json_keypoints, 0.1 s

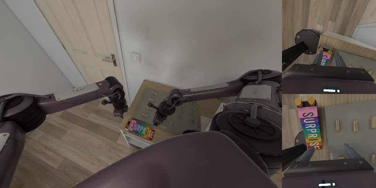R 331 -245 105, 18 16 -97, 68 -73 0, 100. L 442 -49 154, 0 0 -100, 82 -58 0, 40. Base. Head -26 52. Camera 124 -36 754, 56 -27 -79, -44 -90 0
{"right": {"points": [309.6, -264.7, 221.2, 290.4, -200.8, 104.7, 372.2, -289.1, 104.9]}, "left": {"points": [442.4, -49.2, 274.0, 466.8, -66.1, 154.0, 418.1, -31.8, 154.1]}, "base": [0.0, 0.0, 0.000], "head": [-0.450, 0.899]}

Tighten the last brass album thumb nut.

{"done": true}
